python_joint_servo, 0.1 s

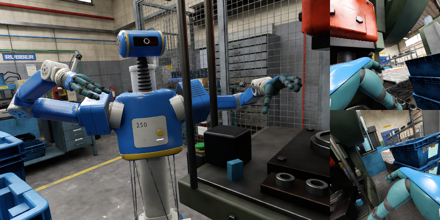R joints -22 101 63 136 -64 42 -95, 384 -140 277, 8 87 -49, 100 -8 3, 96, tips 15 -12 123, 21 106 124, 4 106 125. L joints -45 72 62 131 88 -20 39, 451 391 205, 70 -49 -52, -69 -28 -67, 96, tips 15 12 123, 21 -106 124, 4 -106 125. Torso joints 459. Base. Camera 1019 -25 309, -98 11 -17, 13 99 -9
right.servo_j([-0.389, 1.757, 1.108, 2.367, -1.125, 0.729, -1.666])
right.gripper.move(0.096)
right.move_thumb(0.015, -0.012, 0.123)
right.move_index(0.021, 0.106, 0.124)
right.move_middle(0.004, 0.106, 0.125)
left.servo_j([-0.794, 1.251, 1.074, 2.285, 1.538, -0.352, 0.684])
left.gripper.move(0.096)
left.move_thumb(0.015, 0.012, 0.123)
left.move_index(0.021, -0.106, 0.124)
left.move_middle(0.004, -0.106, 0.125)
torso.move(0.459)
base.move(0.000, 0.000, 0.000)

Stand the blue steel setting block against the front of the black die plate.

right.servo_j([-0.390, 1.755, 1.107, 2.366, -1.123, 0.730, -1.671])
left.servo_j([-0.794, 1.251, 1.076, 2.287, 1.530, -0.353, 0.693])
base.move(-0.002, 0.023, -0.100)
